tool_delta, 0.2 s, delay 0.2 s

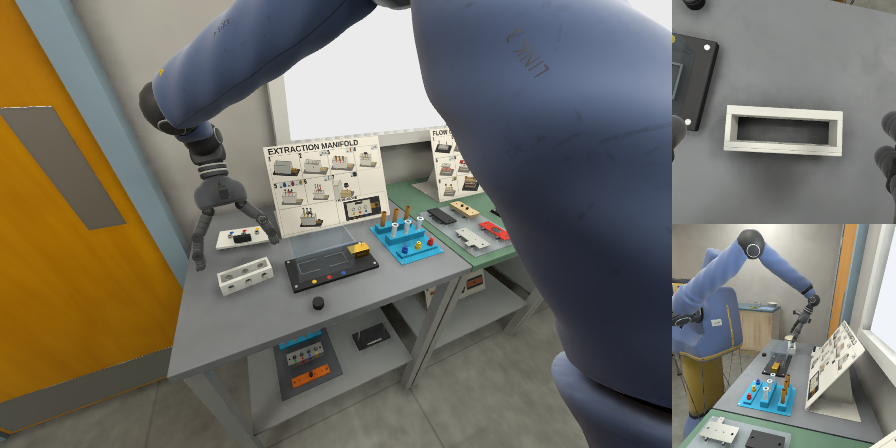R -243 371 431, 20 91 -36, -86 0 -50, 152, tips 0 -88 176, 15 86 178, -15 87 178. Base. Head -1 34. Camera 1377, 0 57 82, 100 0 0

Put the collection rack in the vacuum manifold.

R498500505501501500501t500500500i500500500m500500500 B500500500 E500500
